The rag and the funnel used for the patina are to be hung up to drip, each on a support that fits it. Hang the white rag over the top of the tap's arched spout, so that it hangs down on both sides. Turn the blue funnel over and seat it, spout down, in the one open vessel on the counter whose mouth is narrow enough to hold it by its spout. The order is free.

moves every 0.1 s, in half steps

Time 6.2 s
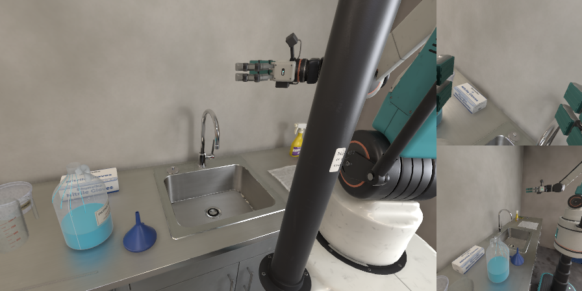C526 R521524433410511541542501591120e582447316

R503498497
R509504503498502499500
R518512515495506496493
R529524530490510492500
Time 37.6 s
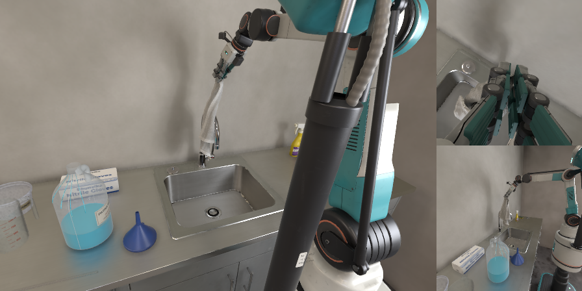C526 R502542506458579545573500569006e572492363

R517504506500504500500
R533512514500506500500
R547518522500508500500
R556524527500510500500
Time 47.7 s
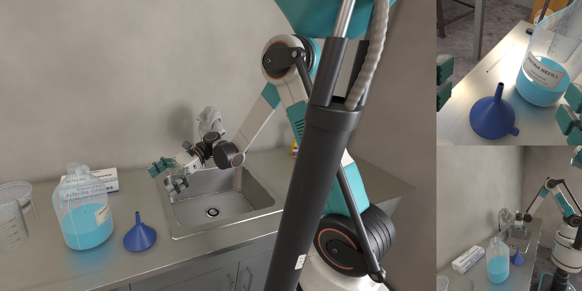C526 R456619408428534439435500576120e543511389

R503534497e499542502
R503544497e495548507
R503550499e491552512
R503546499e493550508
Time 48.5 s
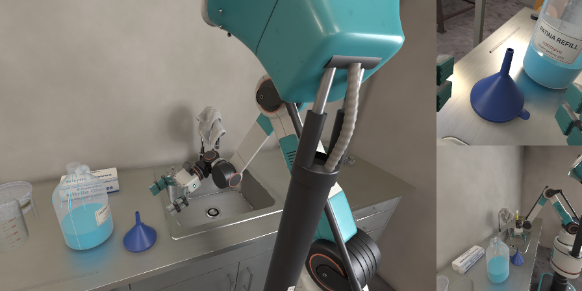C526 R456639408428534439435500576120e543531390

R503538499e497546503
R503540499e497546503
R503538499e497544501
R503528499e501538498
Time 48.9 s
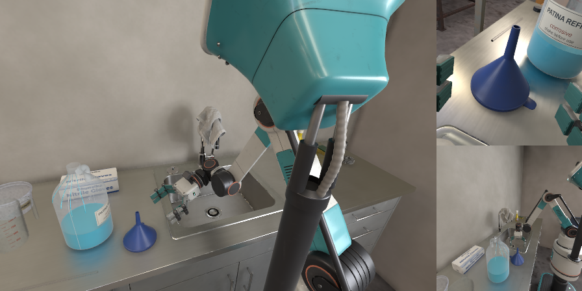C526 R456649408428534439435500576120e543540390

R503516499e503526497
R503504497
hold
hold
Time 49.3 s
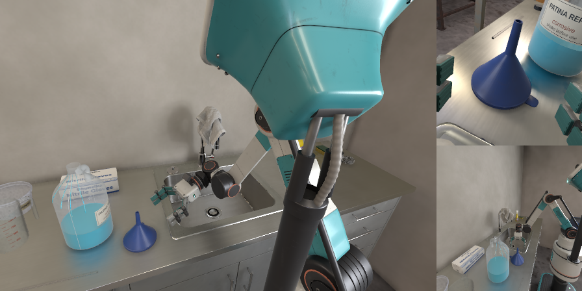C526 R456650408428534439435500576120e544543389

hold
hold
R492506488
R477516475500498500500
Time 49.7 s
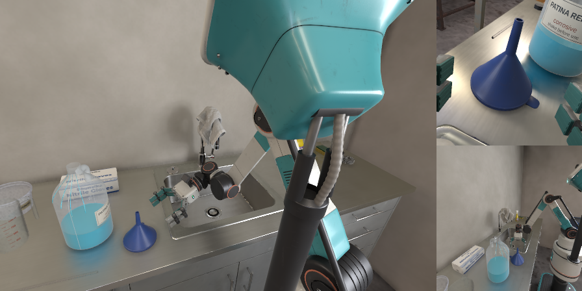C526 R454651406428534439435500576120e543544389

R461526462
R451534454
R452536452
R458532457
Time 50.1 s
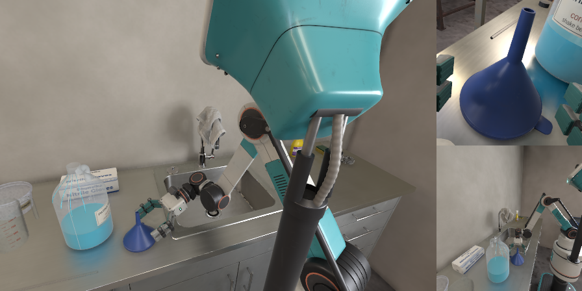C526 R444658398429534439435500576120e534548389

R471526468
R482520480
R490516488
R493512491
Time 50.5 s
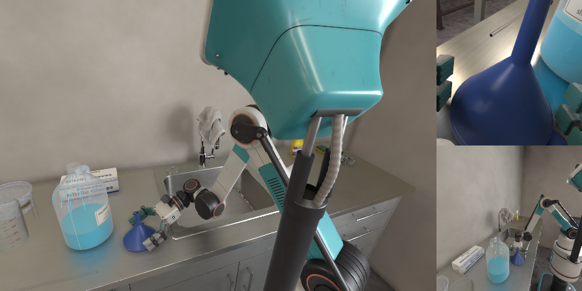C526 R439664392429534439435500576120e528552389

R496506494
hold
hold
R503498499500500500490
R503498499500500500490
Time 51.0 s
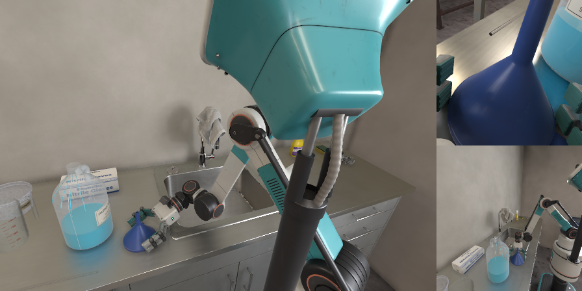C526 R438665392429534439435500576120e527553389

R503498499500500500490
R501498496500500500490
R500500496
hold
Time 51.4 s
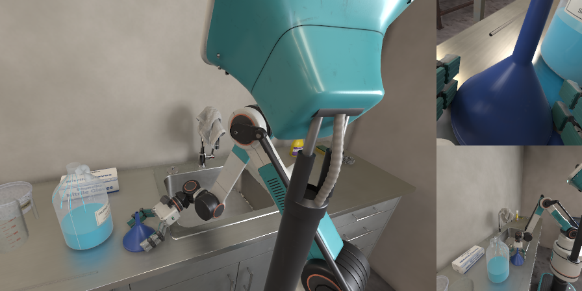C526 R438665392429534439435500576111e527553389

hold
hold
R501502498500500500504
hold
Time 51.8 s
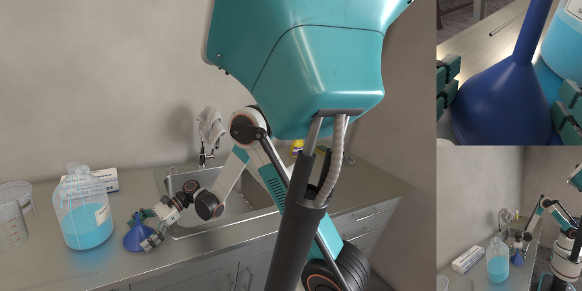C526 R438665392429534439435500576110e527553389

hold
hold
R500484496
R499466497501498503500
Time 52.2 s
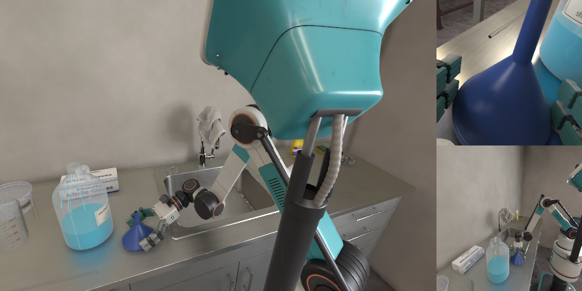C526 R438663392429534439435500576109e528552388

R503446499508498512500
R505438504515498518500
R504446506519498524500
R502460505521498529500
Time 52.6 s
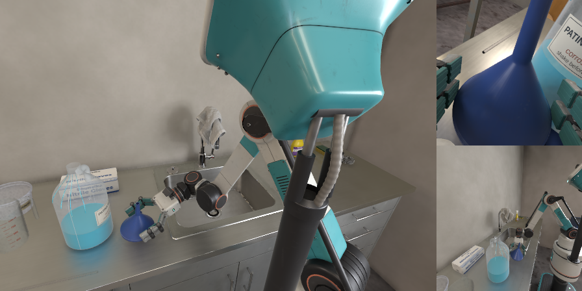C526 R438651393425531441435481573108e534545383

R502466507523500530500
R502464505524500528500
R503460503524498528500
R502458505524498528500
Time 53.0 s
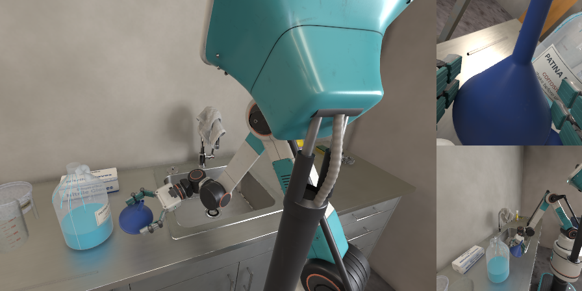C526 R438643394420524446441453566108e537542381

R502460507524498526500
R500458504524498526500
R500456504524500528500
R500456504524500528500
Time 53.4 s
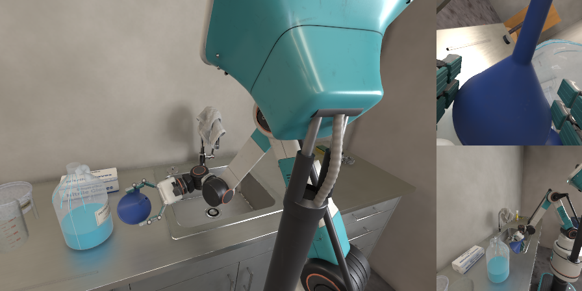C526 R438635396416518449453431554108e541539378

R499456504524500526500
R497454503526500527500
R497452501526500527500
R497454501524500526500
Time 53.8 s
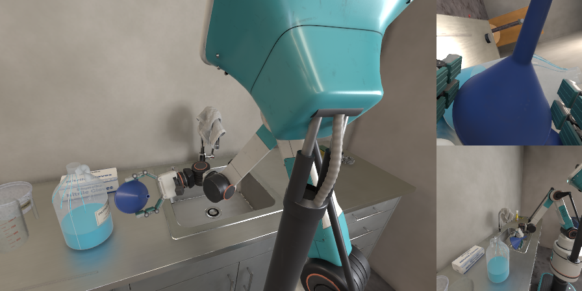C526 R437625397413511452468413538108e545536374

R497454503524500526500
R495452502524500526500
R493452502524502526500
R493452502526502527500
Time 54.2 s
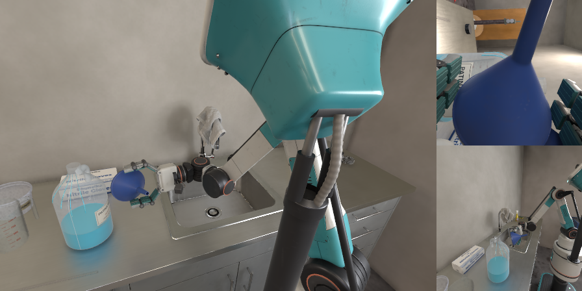C526 R434615398412503453487403519108e547533371

R491452501526502527500
R491452501524502526500
R489454500525502524500
R487454500527502525500
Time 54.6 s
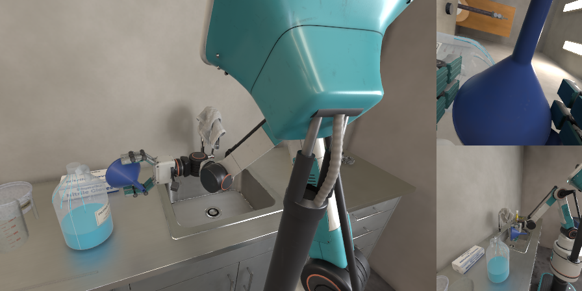C526 R432605398411495454506400498108e549532369

R485454499526502527500
R485454501526502527500
R483456500527504525500
R483456500525504524500
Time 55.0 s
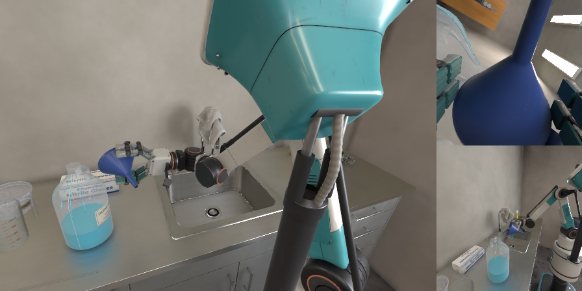C526 R427595399412488454525406477108e550531367

R482456497525504524500
R480458497527504525500
R478460496527504525500
R475460497527504525500
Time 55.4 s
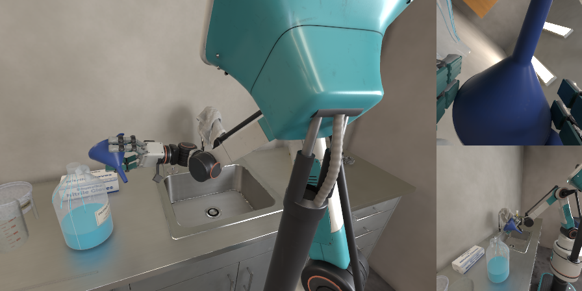C526 R423588398413482453539417459108e549531366

R473462498525506524500
R471464498525506524500
R469466497527506525500
R469466497528506523500
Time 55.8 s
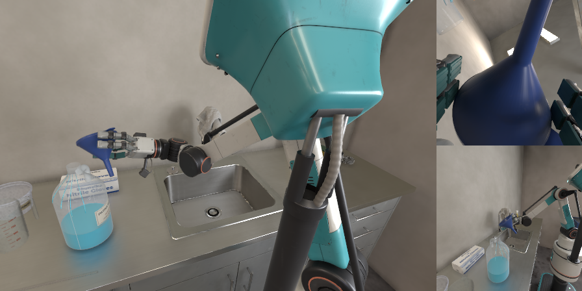C526 R414579398416475452552439440108e546532366

R467468496528508523500
R466470494526508522500
R463472495526506522500
R463474495528506523500
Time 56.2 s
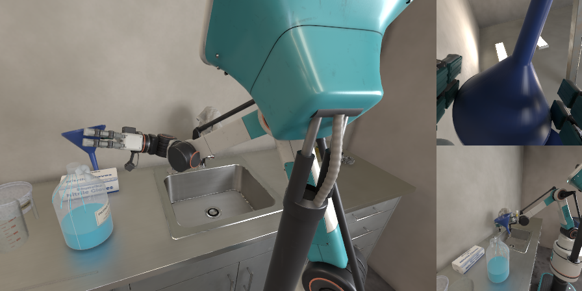C526 R405573397418471451557464426108e542534367

R459476495527508525500
R460478494525510524500
R460482494524508522500
R462484494523508519500
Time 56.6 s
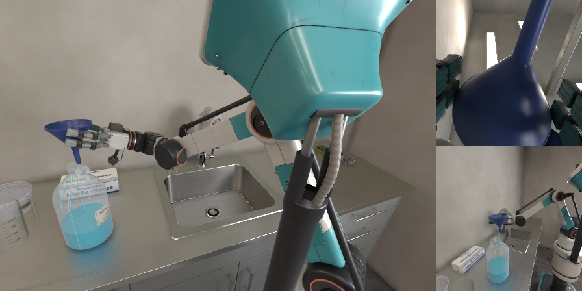C526 R395570396421467449557490418108e536538369

R472488496518506515500
R484490496512504509500
R494492498507502505500
hold
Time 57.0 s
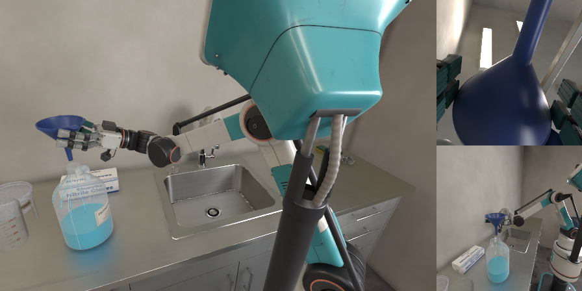C526 R392568396421466449555500416108e532540370

hold
hold
R505508498
R507520498499500502500
R506528500
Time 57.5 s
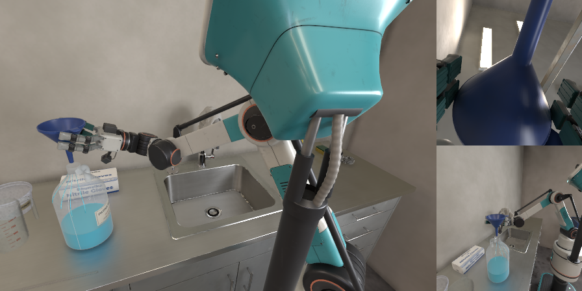C526 R392570396421465449555500416108e531540370

R504534500
R503538497
R503538497
R503536497
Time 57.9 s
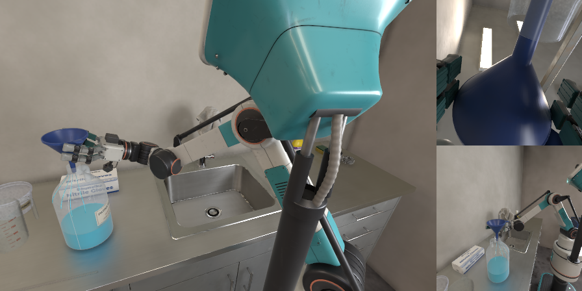C526 R392580396422465449555500416108e528543373

R503536499
R503532499
R503524499
R503512497
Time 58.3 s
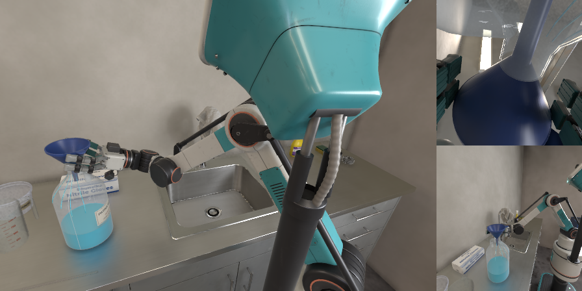C526 R392588396422465449555500416108e525547375

hold
hold
R500500500500500500511
R504502501
